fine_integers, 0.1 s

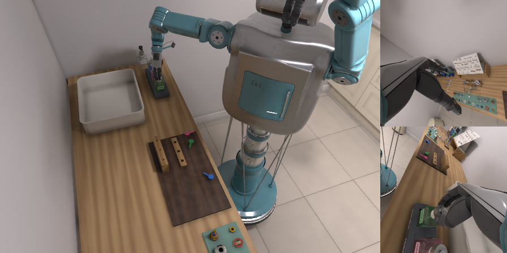R -37 -631 130, 1 -1 -100, 94 33 1, 27, tips 14 24 124, 24 65 125, 7 66 125. L 415 60 867, 19 0 -98, -98 0 -19, 96, tips 15 12 123, 21 -106 124, 4 -106 125. Base. Camera 1007 134 1133, -59 -31 -75, -47 88 0
-3737,-63094,12982,18113,25528,11,2695,1415,2388,12420,2382,6517,12511,699,6649,12498,41539,6036,86676,-21244,21225,-1996,9600,1520,1196,12311,2119,-10566,12424,410,-10620,12529,0,0,0

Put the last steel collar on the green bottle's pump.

-3699,-63061,12921,22676,21513,-61,1210,1628,3945,12098,2280,5905,12350,650,5758,12160,41524,6009,86687,-21240,21223,-1996,9600,1520,1196,12311,2119,-10566,12424,410,-10620,12529,0,-2,0
